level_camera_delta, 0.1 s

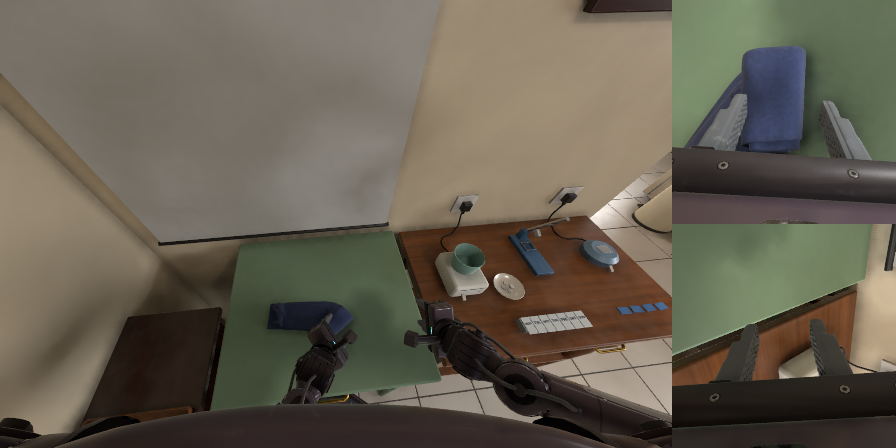R 228 647 236, -7 77 64, -9 -64 76, 45. L -2 749 227, 21 72 67, 57 47 -68, 64. Base. Head 0 50. Camera 1562, 0 76 64, 100 0 0

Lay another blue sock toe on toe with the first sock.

R500500500 L500501500500500500484 B500500500
